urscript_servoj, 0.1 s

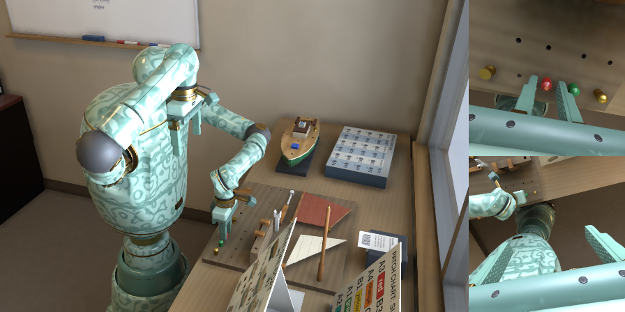R joints 148 47 -86 112 -97 143 -160, 303 -199 1278, 0 0 -100, 0 -100 0, 110. L joints 82 1 -93 100 -142 109 64, 353 -69 877, 0 0 -100, -1 -100 0, 29. Torso joints 305. Base. Camera 745 -1089 1800, -29 82 -50, 94 33 -1
servoj([2.5905, 0.8165, -1.5089, 1.9625, -1.6937, 2.5039, -2.7962]) # right
rq_move(0) # right
servoj([1.4314, 0.0240, -1.6175, 1.7523, -2.4777, 1.9069, 1.1149]) # left
rq_move(188) # left
set_torso([0.305])
set_base([0.000, 0.000, 0.0000])

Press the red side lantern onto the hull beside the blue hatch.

servoj([1.4194, 0.0271, -1.6260, 1.7492, -2.4861, 1.8947, 1.1178]) # left
set_base([0.000, 0.000, 0.0004])
